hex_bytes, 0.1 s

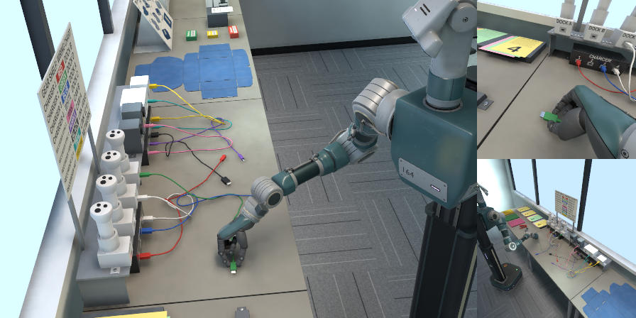R -75 1154 1157, 0 89 -45, -100 0 1, 5, tips 16 31 124, 16 58 125, 6 44 73, -10 40 65, -21 39 59. Base. Camera 1168, -3 57 82, 100 5 0

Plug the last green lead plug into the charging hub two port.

82E7FE7A5800800800FFF7F37D780C7F58298148008027F38008007F2800800800800800800
